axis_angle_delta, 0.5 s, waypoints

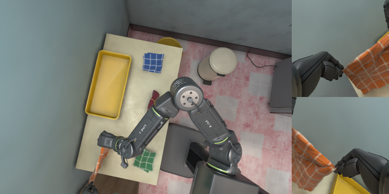R 567 -90 220, 25 8 -96, 96 7 26, 0, tips 13 44 101, 19 47 107, 3 36 104, -11 38 102, -23 40 92. L 565 119 220, 25 -13 -96, -96 7 -26, 0, tips 11 -44 102, 19 -42 106, 2 -39 106, -11 -38 102, -23 -40 92. Base. Camera 418 -282 995, 2 -7 -100, -96 -27 0

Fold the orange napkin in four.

right position: -2.9 -0.2 -2.8; rotation: -0.54 0.76 -0.35 0.8; thumb: 0.3 1.9 -1.2; index: -0.3 -2.0 -0.9; middle: 0.1 -0.6 -0.4; ring: 0.0 0.1 0.0; little: 0.0 0.1 0.0
left position: -2.9 0.2 -2.8; rotation: 0.85 0.29 0.44 1.1; thumb: 0.6 -2.0 -1.2; index: -0.3 1.9 -0.9; middle: 0.3 1.0 -0.6; ring: 0.0 -0.1 0.0; little: 0.0 -0.1 0.0
base: 0.0 0.0 0.0
